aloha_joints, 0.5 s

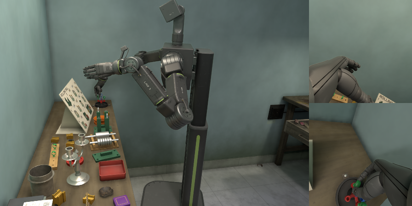R joints 72 44 -94 62 69 -54 70, 621 -340 80, -14 29 -95, 74 -60 -29, 8, tips 13 25 104, 13 53 106, 6 37 57, -8 35 50, -18 34 46. L joints -19 50 54 138 72 -61 86, 421 360 444, 63 -71 -31, -75 -67 1, 81, tips 13 10 103, 18 -89 104, 3 -90 105, -11 -90 102, -24 -88 86. Torso joints 797. Base. Camera 79 1469 689, 6 -94 -33, -100 -7 5
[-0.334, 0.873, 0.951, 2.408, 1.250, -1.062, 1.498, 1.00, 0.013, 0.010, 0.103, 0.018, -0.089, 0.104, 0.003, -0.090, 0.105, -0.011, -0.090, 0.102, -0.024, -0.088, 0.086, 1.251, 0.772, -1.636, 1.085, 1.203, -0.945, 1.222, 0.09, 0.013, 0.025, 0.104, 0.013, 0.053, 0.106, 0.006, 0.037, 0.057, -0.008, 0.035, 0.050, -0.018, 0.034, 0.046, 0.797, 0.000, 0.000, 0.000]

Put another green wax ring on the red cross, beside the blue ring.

[-0.334, 0.872, 0.950, 2.408, 1.250, -1.062, 1.498, 1.00, 0.013, 0.010, 0.103, 0.018, -0.089, 0.104, 0.003, -0.089, 0.105, -0.011, -0.090, 0.102, -0.024, -0.088, 0.086, 1.244, 0.767, -1.636, 1.077, 1.200, -0.937, 1.223, 0.00, 0.013, 0.030, 0.103, 0.014, 0.047, 0.104, 0.006, 0.036, 0.057, -0.008, 0.035, 0.050, -0.018, 0.033, 0.046, 0.797, 0.000, 0.000, 0.000]
